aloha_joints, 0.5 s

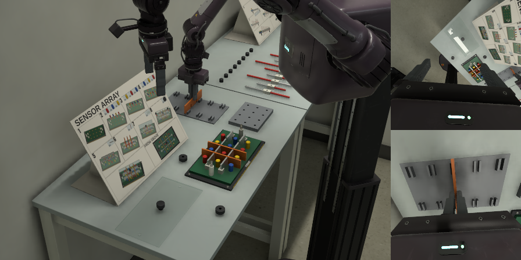R joints 20 92 -78 83 -32 7 40, 229 -600 905, 0 0 -100, -71 70 0, 4. L joints 131 1 -117 74 -78 46 159, 512 -13 1336, 0 0 -100, 0 -100 0, 110. Torso joints 934. Base. Camera 764 1111 1967, -25 -79 -56, -95 30 0
[2.286, 0.013, -2.039, 1.298, -1.360, 0.805, 2.769, 1.00, 0.352, 1.602, -1.361, 1.455, -0.564, 0.120, 0.705, 0.04, 0.934, 0.000, 0.000, 0.000]

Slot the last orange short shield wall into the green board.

[2.284, 0.013, -2.039, 1.298, -1.358, 0.803, 2.770, 1.00, 0.368, 1.753, -1.368, 1.830, -0.566, -0.054, 0.460, 0.00, 0.935, 0.000, 0.000, 0.000]
